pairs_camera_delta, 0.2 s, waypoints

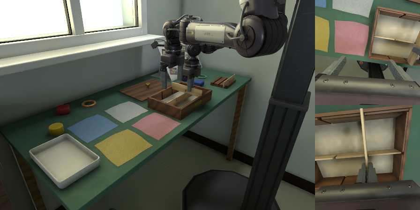R 170 -84 1070, 1 89 45, 65 -35 68, 4. L 63 -99 868, 0 89 45, 59 -36 72, 110. Base. Camera 482, 0 -89 -45

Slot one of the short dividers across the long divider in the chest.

R: position x=-1 y=+4 z=+2 grip=-4 | L: position x=+0 y=+0 z=+0 rotation rx=+0.0 ry=+0.0 rz=+0.1 | base forward=+0 left=+0 turn_left=+0.0
